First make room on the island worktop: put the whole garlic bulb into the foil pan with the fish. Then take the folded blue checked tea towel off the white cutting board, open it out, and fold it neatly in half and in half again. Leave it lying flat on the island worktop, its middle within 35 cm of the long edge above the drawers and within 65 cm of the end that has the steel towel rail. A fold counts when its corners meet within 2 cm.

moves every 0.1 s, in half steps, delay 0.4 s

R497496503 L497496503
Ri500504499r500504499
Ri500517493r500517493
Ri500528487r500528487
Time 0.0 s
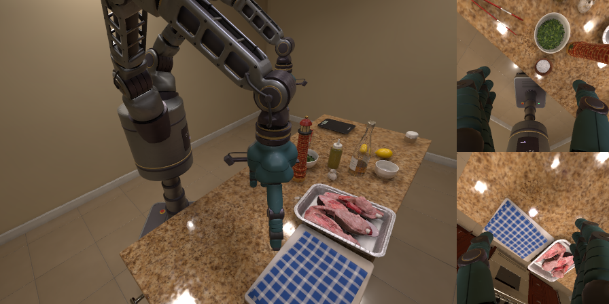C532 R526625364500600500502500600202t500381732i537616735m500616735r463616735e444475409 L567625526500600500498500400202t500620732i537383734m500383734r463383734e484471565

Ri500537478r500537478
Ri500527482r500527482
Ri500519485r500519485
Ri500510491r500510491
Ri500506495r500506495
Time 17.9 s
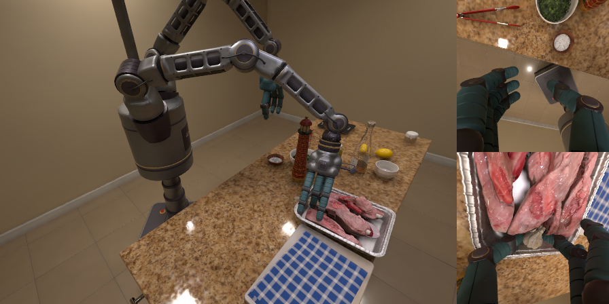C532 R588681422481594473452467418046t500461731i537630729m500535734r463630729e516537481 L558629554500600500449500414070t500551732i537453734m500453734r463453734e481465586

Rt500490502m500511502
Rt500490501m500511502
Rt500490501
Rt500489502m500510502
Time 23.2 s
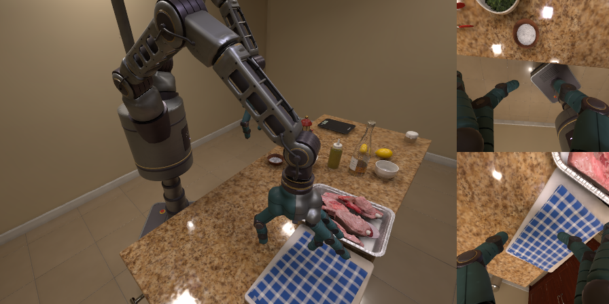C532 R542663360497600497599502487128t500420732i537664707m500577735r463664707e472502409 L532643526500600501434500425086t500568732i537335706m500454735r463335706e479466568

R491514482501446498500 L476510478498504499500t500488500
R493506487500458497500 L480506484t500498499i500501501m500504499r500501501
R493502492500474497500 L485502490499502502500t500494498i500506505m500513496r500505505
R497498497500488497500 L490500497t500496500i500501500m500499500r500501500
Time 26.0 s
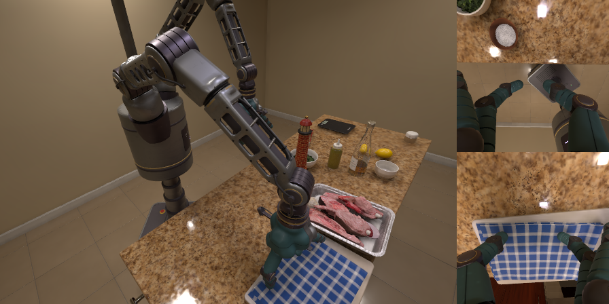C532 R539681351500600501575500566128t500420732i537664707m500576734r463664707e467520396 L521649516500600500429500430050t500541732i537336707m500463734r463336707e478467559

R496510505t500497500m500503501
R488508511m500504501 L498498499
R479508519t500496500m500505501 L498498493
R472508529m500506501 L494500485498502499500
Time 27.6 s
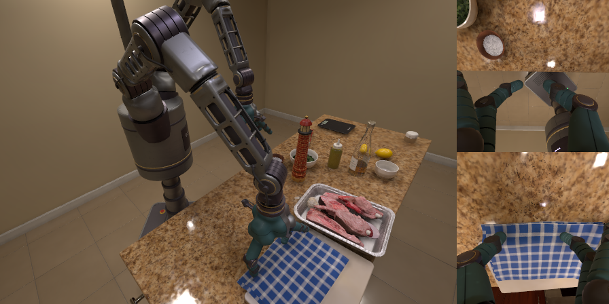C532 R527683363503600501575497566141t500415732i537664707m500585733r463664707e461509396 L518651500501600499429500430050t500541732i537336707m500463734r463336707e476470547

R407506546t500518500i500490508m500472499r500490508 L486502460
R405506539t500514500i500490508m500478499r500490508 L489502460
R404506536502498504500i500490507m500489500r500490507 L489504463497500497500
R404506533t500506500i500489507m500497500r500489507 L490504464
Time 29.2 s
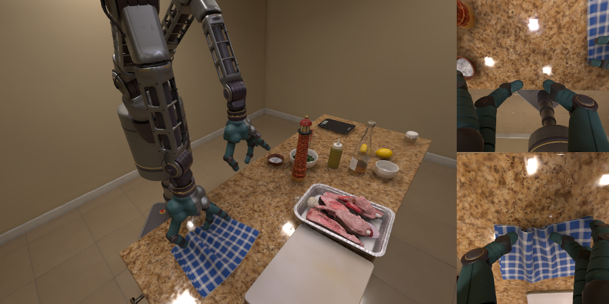C532 R455685390502600499573500568081t500447731i537646721m500556734r463646721e448487402 L510656466505600496428500430050t500541732i537336707m500463734r463336707e469478524

R413508522i500503498r500503498 L491500472
R434508519i500503498r500503497 L494500482
R456508513i500503497 L496498489
R475508508
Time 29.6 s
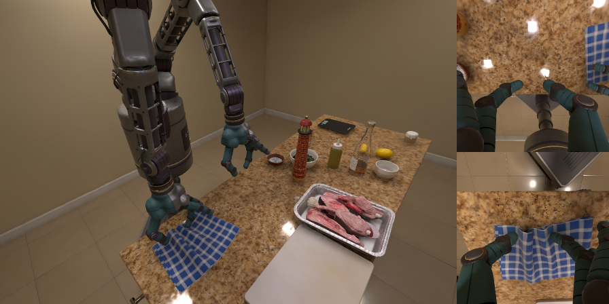C532 R436685394501600500572499569081t500447731i537657713m500556734r463657713e444487400 L507658457505600495428500430050t500541732i537336707m500463734r463336707e467481520

hold
L497498503498500499500
hold
hold
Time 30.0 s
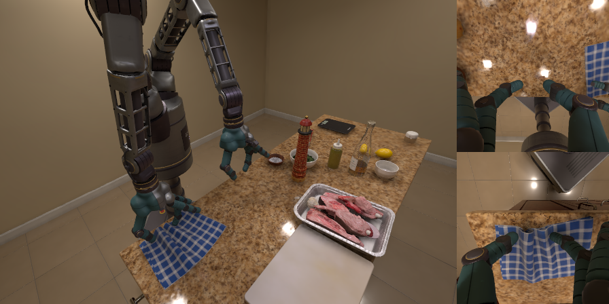C532 R423685397501600499572500570080t500448731i537661710m500556734r463658712e443488398 L506658453506600495428500430050t500541732i537336707m500463734r463336707e466482517

R493506502t500498501i500506494r500506494
R493504502t500488502m500509502 L499496502
Rt500473501i500504496m500526502r500504496
R493504502t500454501i500504497m500538501r500504497
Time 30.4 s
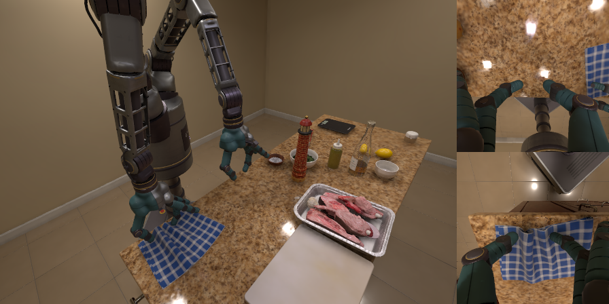C532 R422685397501600499572500569080t500448731i537657713m500556734r463657713e442488398 L506658453506600494428500430050t500541732i537336707m500463734r463336707e466482517

Rt500460499i500508493m500537499r500508493
R497506500t500468496m500530497
Rt500477495m500522497
R497506500t500479495i500505496m500521496r500504496
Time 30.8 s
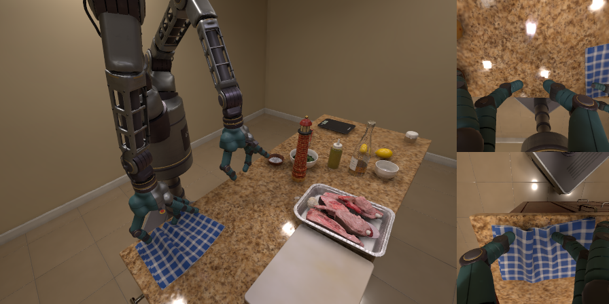C532 R422684397500600500572500569105t500433733i537656714m500567735r463656714e442488398 L506658452506600494428500430050t500541732i537336707m500463734r463336707e466482517

Rt500487497m500514498
Ri500502498m500508498
R499500502t500496499m500504499r500505495
Rt500506502m500499501r500504496
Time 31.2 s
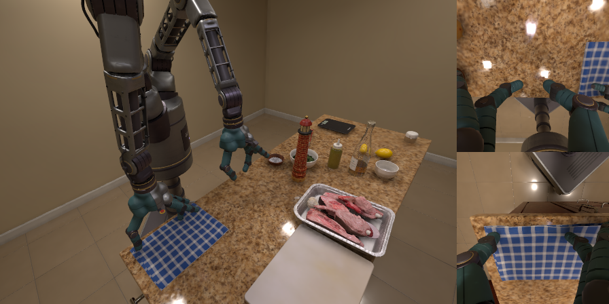C532 R421685397500600500572500569173t500397730i537661709m500598734r463662709e441488397 L506658452506600494428500430050t500541732i537336707m500463734r463336707e466482517

Rt500519505i500494505m500483505r500501499
R497498500t500528506i500490508m500469506r500496503
Rt500531504i500490508m500459505r500492506
Ri500490508r500491507
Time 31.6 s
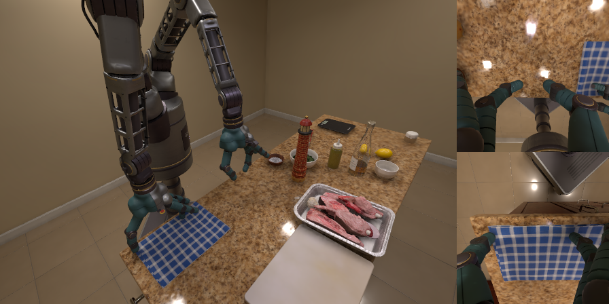C532 R421685397500600500572500569191t500388728i537664706m500607732r463660710e441489397 L506658452506600494428500430050t500541732i537336707m500463734r463336707e466482517

Rt500514501i500490507m500475502r500493505
R495506496497500503500t500508500i500489507m500486500r500497502
Rt500504499i500489507m500495499r500498501
Rt500503498i500489507m500498498
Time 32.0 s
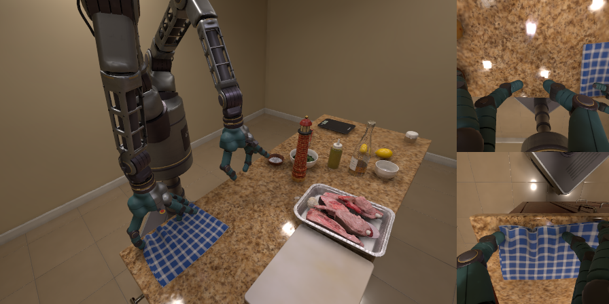C532 R421684397501600501572499570141t500415734i537655714m500584737r463649719e439488396 L506658453506600494428500430050t500541732i537336707m500463734r463336707e466482517

R496506499t500504498i500489506m500498498r500502498
Rt500504499i500489506
Rm500497500r500508495
Rt500503499i500502499r500513491
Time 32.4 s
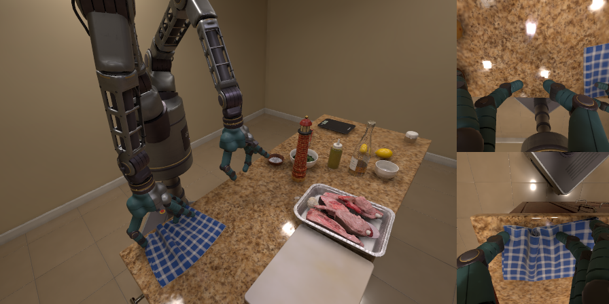C532 R421684397501600501572498569121t500424734i537642723m500574736r463639727e437487396 L506658452506600494428500430050t500541732i537336707m500463734r463336707e466482517

R496504499t500502500i500510495r500515489
Ri500515492m500498501r500513490
Rt500501500i500515491m500497500r500514490
Ri500512492m500497500r500515489
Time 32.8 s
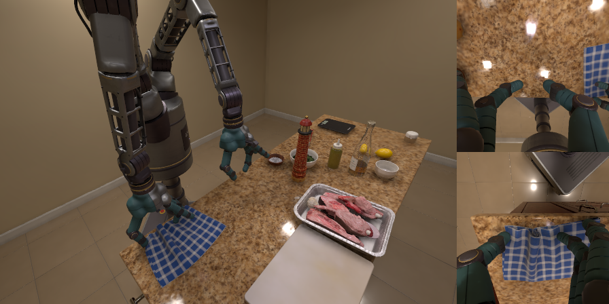C532 R421685396501600501572499570120t500427732i537630729m500575734r463638727e438488396 L506658452506600494428500430050t500541732i537336707m500463734r463336707e466482517

Ri500510493r500513490
R497502500i500508494r500507494
Ri500506495m500497501r500504496
R497496500500500500500t500498500i500505496r500504497
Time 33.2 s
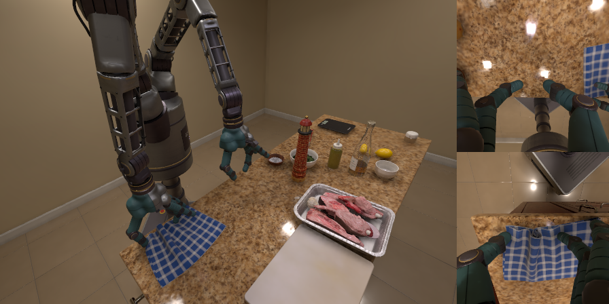C532 R420685396501600501572498570119t500429732i537646721m500576734r463649719e437488396 L506658452506600494428500430050t500541732i537336707m500463734r463336707e466482517

R497488500501500498500t500495500i500507494m500498501r500506494
R497484503503500497500t500493500i500507494r500506494
R501480506504500495500i500506495m500501500r500505495e450484496 L497496503
R501480506505500494500e431484490 L497496503
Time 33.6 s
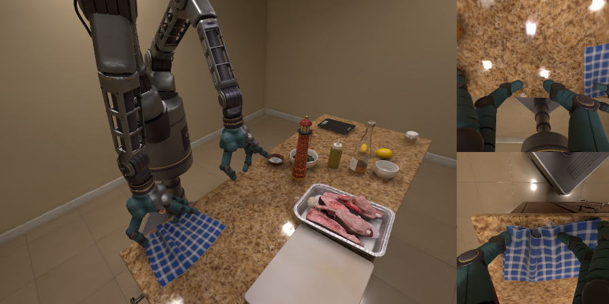C532 R420685396501600501572498570119t500429732i537656714m500576734r463656714e438488396 L506658452506600494428500430050t500541732i537336707m500463734r463336707e466482517

R502480504506500492500i500501499e410484487
R498484506507500495500e401490482
R500494513507500495500
R502500520507502495500
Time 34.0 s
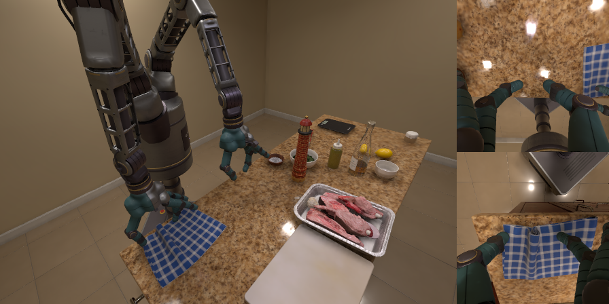C532 R421682396503600504571495570123t500423732i537664707m500575735r463663708e430485395 L506658452506600494428500430050t500541732i537336707m500463734r463336707e466482517

R503498515505502494500
R503492505e389512485
R502488494499500494500e382512490
R500488487e400512494
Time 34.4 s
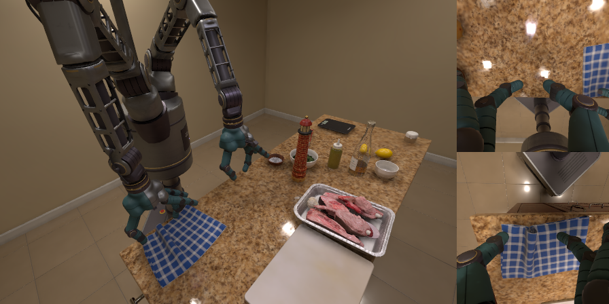C532 R421680398506599508571490570124t500423732i537664707m500575735r463664707e414482393 L506658452506600494428500430050t500541732i537336707m500463734r463336707e466482517

R500492497501502493500e431514493
R502496504e455514495
R503494505502500494500e463512496
R502494507504500495500e464512497
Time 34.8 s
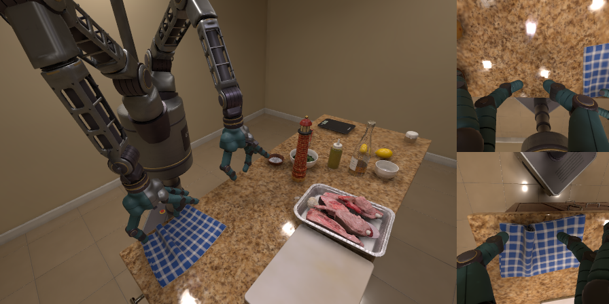C532 R422678397508599509571488569124t500422732i537664707m500575735r463664707e397482392 L506658452506600494428500430050t500541732i537336707m500463734r463336707e466482517

R502492507504500495500e464510497
R504492508504500495500e457514496
R505490507505500494500e447516499
R505490507505500494500
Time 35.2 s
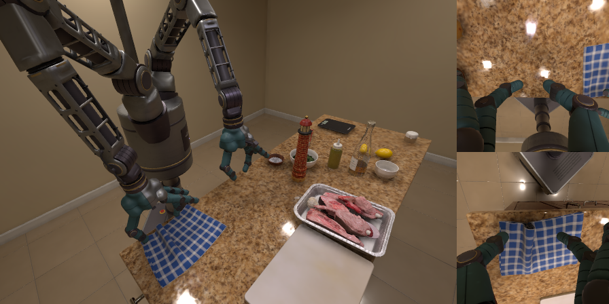C532 R423677397511599510571485569125t500422732i537664707m500575735r463664707e386483392 L506658452506600494428500430050t500541732i537336707m500463734r463336707e466482517

hold
hold
hold
R499498502
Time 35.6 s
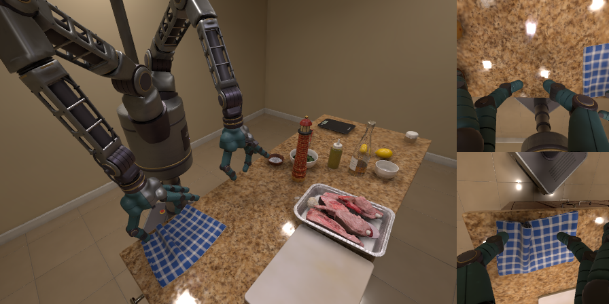C532 R425676398513598514570481568125t500422732i537664707m500575735r463664707e379484392 L506658452506600494428500430050t500541732i537336707m500463734r463336707e466482517

hold
hold
R499498502
hold
hold
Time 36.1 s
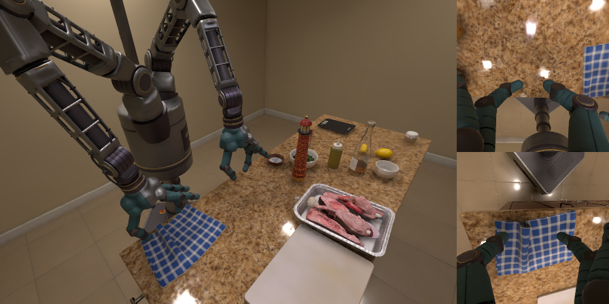C532 R425675398514598514570480568125t500422732i537664706m500575735r463664707e376485392 L506658452506600494428500430050t500541732i537336707m500463734r463336707e466482517

hold
R504498495
R509500482
R518504465
R522506456
R521512458
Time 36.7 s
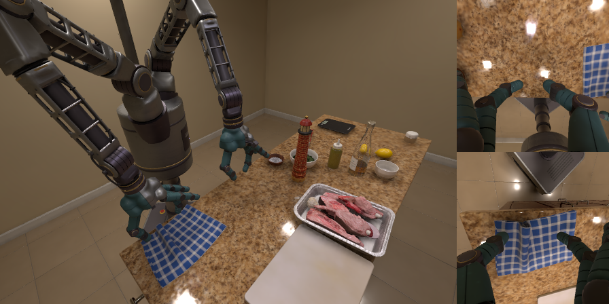C532 R425675398515598515570479568125t500422732i537664706m500575735r463664707e375485392 L506658452506600494428500430050t500541732i537336707m500463734r463336707e466482517

R516518467
R509522482
R501520493
R489510491
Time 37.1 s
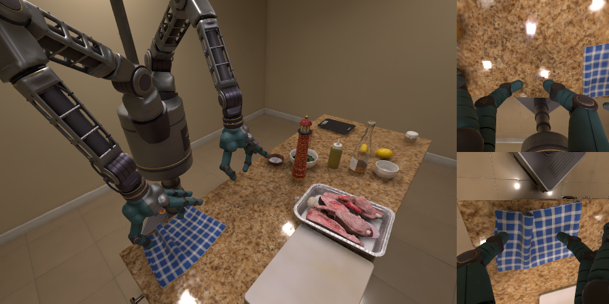C532 R429677390514598515570479568125t500422732i537664706m500575735r463664707e373489390 L506658452506600494428500430050t500541732i537336707m500463734r463336707e466482517

R478510485
R472508480t500496501
R468506479t500494501
R467506481t500493501
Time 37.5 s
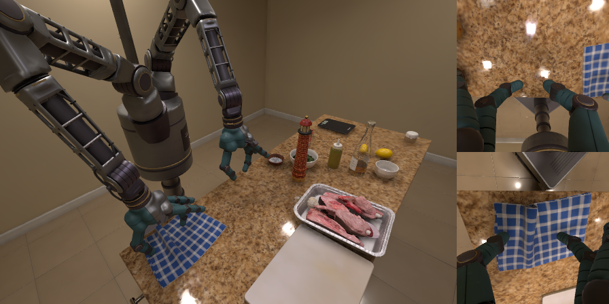C532 R431681386513598514571481568122t500425731i537664706m500575735r463664707e375494387 L506658452506600494428500430050t500541732i537336707m500463734r463336707e466482517

R470506483t500492501
R474508487t500491501
R479508488t500491500
R487508494
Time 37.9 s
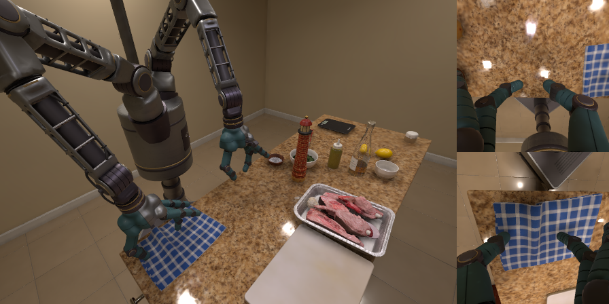C532 R426681381513598513570482569121t500426732i537664706m500575735r463664707e372494387 L506658452506600494428500430050t500541732i537336707m500463734r463336707e466482517

R493508499t500492500
Rt500492500
hold
Rt500492500
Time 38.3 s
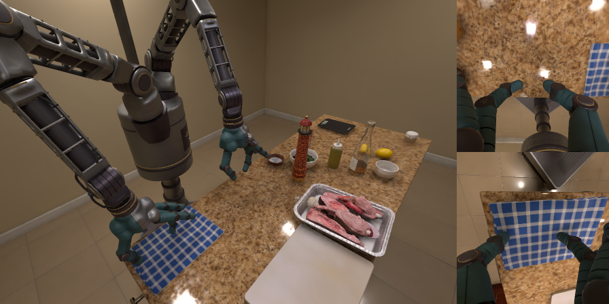C532 R422681377513598513570482569123t500424732i537664706m500575735r463664707e367495388 L506658453506600494428500430050t500541732i537336707m500463734r463336707e466482517

Le512506504
Le526508516
R496508505 Le534510522
L500498503e538514526
Rt500494500 Le540516530
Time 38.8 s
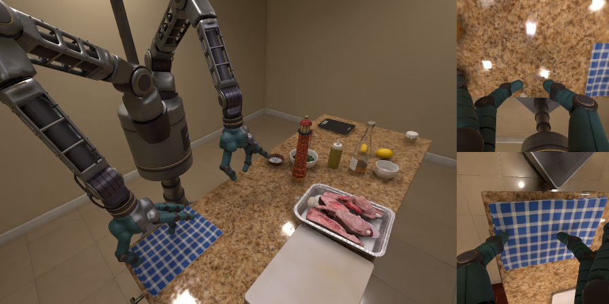C532 R421681377513598512570482569125t500422732i537664706m500575735r463664707e367495388 L506658452506600494428500431050t500541732i537336707m500463734r463336707e466482517

Le542518531
Le543520532
Rt500495500 Le545522534
Le545524534
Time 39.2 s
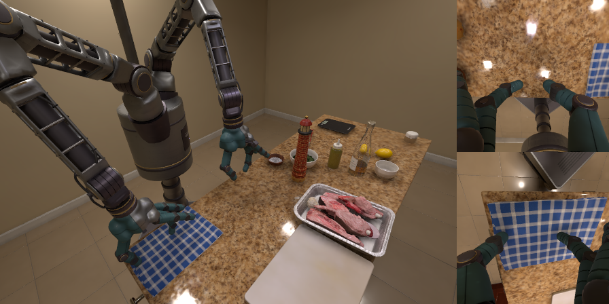C532 R421681377512598512570482569126t500421732i537664706m500575735r463664707e367495388 L506658452506600494428501431050t500541732i537336707m500463734r463336707e472483521

L499498504e546528535
Rt500496500 Le548532536
Le548536536
L499498502e547538538
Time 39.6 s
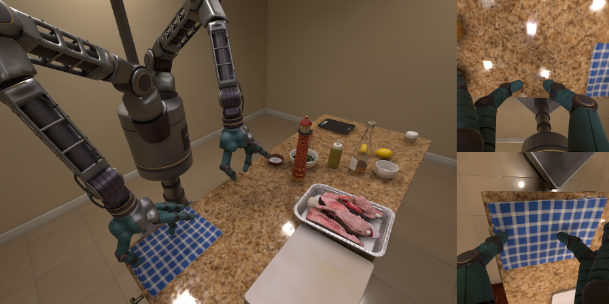C532 R421681377512598512570482569126t500421732i537664706m500575735r463664707e367495388 L506658452506600494428501431050t500541732i537336707m500463734r463336707e480486528

Le547542538
Rt500497501 Le548548539
Le548552539
Le546554539
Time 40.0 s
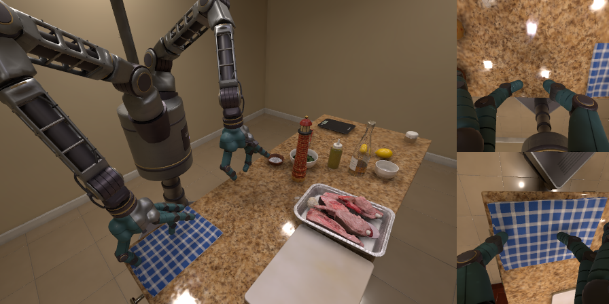C532 R421681377512598512570482569126t500421732i537664706m500575735r463664707e367495388 L506658453506600494428501431050t500541732i537336707m500463734r463336707e489492536

R496508505 L497500503e544560538
Le542564537
Le541568535
R496506505t500499500m500497500 L496498499e536568532
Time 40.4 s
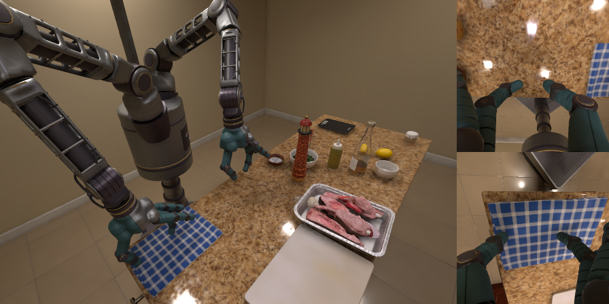C532 R421681377512598512570483569126t500421732i537664706m500575735r463664707e367495388 L506658452506600494428501431050t500541732i537336707m500463734r463336707e498500544

R495494503t500507500m500492500 L493500492e521550512
R490480500t500511500m500488500e471500510 L488502480498500499500e504526485
R478470502496502492500m500488500e491472521 L475500457497500497500e493514461
R467466506488502493500t500508500m500488500e509450528 L468500441e487514443
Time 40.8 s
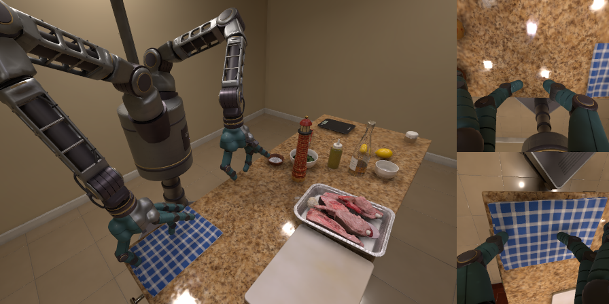C532 R421681377512598512570483569125t500422732i537664706m500575735r463664707e367495388 L507658452506600494428500431050t500541732i537337707m500463734r463336707e507512553

R463478511484502495500t500510500m500488500 L469498439497502497500e484514441
R469492513483502496500t500511500m500488500 L473500445497502497500e483514448
R473500514483500496500t500511500m500488500 L474502446495500496500e483516451
R473498514483500496500t500512500m500488500 L473502445494500498500
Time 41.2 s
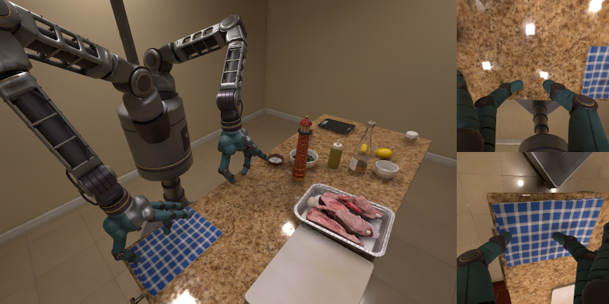C532 R418677376515598510570482569104t500431732i537664706m500563735r463664707e365491391 L503659445506600493428500430050t500541732i537337707m500463734r463336707e509518552

R472496513483502496500t500512500m500488500e580488493 L473500445494502498500
R470498512484502497500t500512500m500495500 L474498446
R467498509483502499500t500512500m500495500 L470498445494502498500
R466498511483502499500t500504499i500498502m500493499r500499502 L465500431
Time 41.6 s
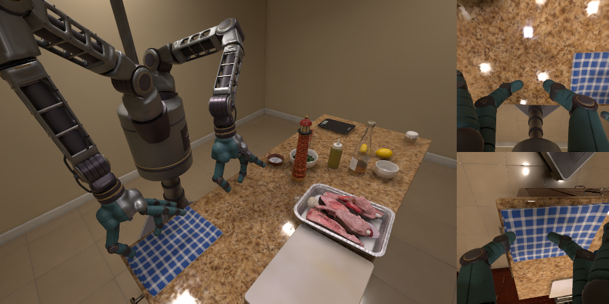C532 R412676378519598497570488570078t500442732i537664706m500549735r463664707e374482395 L498659433508599492428500431050t500541732i537337707m500463734r463336707e505521540

R467500512481502498500t500502500i500501500m500499500r500501500 L459502413494502495500e462528429
R477500510487500500500t500503499i500500501m500497499 L451502402494502495500e454534420
Rt500509498i500495504m500490497r500496504 L448504399491502495500e450534419
Rt500503500i500499500m500501500r500499500 L445504402491502495500e445528422
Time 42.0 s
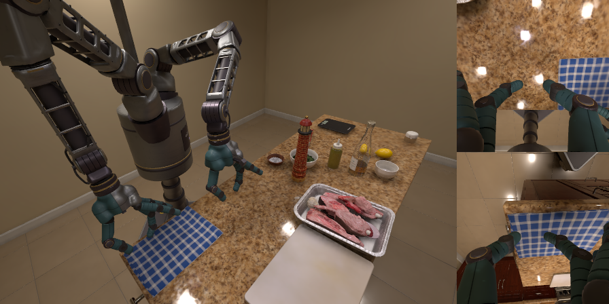C532 R406676380523596484571495570056t500456732i537664706m500540735r463664706e386480393 L493660420508599489427499431050t500541732i537337707m500463734r463336707e501524530

Ri500502498m500503501r500501499 L442508410489504494500e442526425
L435510412489504491500e438526430
L430512415489504491500e434528432
L424514419488504493500e431530432
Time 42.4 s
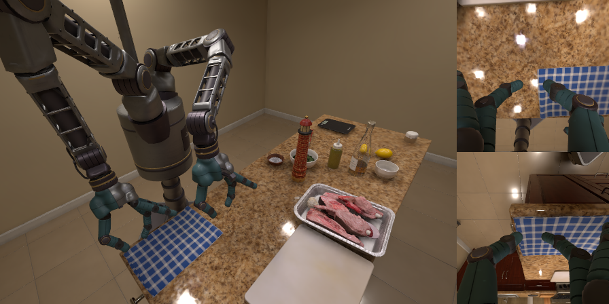C532 R403676380523594476571500570043t500461731i537661710m500532733r463662709e388483391 L483662399510599487426498432050t500541732i537337707m500463734r463336707e492530514

L422516422488504493500e428528437
L415520427488504493500e424526441
L411522431488506490500e423530446
L410522436488506490500
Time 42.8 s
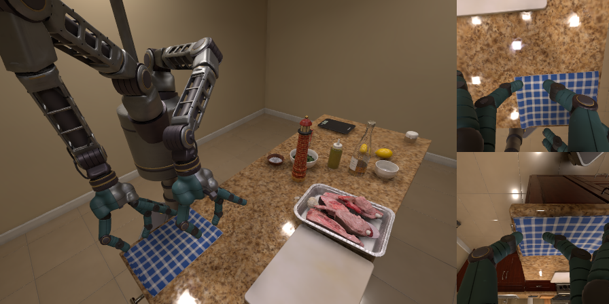C532 R403676381523595477572500570049t500460732i537665706m500537734r463664706e388483391 L470665379513598483425499434050t500541732i537337707m500463734r463336707e478536498

L409522437489506491500
L419520445489504491500
L430516454491504492500
L449510467491504495500
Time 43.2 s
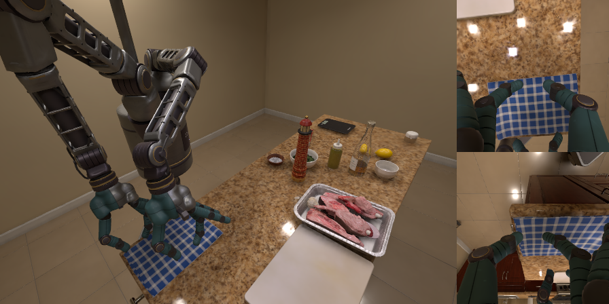C532 R403676381523595477572500570049t500460732i537665706m500537734r463664707e388483392 L453670363518596478423499437050t500541732i537337707m500463734r463336707e462542485

L469506481
L486500492494502498500
hold
hold
